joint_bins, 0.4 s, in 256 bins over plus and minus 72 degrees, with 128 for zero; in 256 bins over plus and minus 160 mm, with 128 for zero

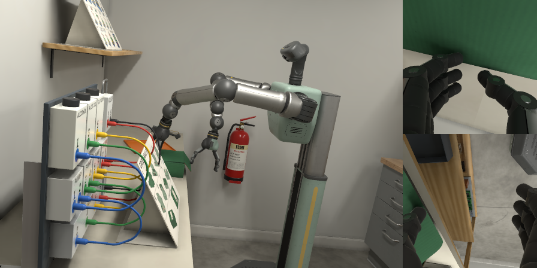R joints 99 24 -119 120 -51 -15 0, 443 -36 888, 17 21 -96, -98 1 -17, 117, tips 0 -69 144, 23 66 146, 0 66 147, -23 66 147. L joints 99 5 -119 60 -51 15 67, 707 0 944, 24 -20 -95, -4 98 -22, 20, tips 0 20 145, 23 -17 147, 0 -18 146, -23 -18 147. Torso joints 762. Base. Camera 612 1803 1451, -7 -97 -21, -99 4 13

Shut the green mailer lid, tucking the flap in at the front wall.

120 122 121 132 132 95 134 224 128 129 128 128 128 128 128 128 128 128 128 128 128 128 128 129 128 128 128 41 128 128 128 128 127 128 128 128 128 128 128 128 128 128 128 128
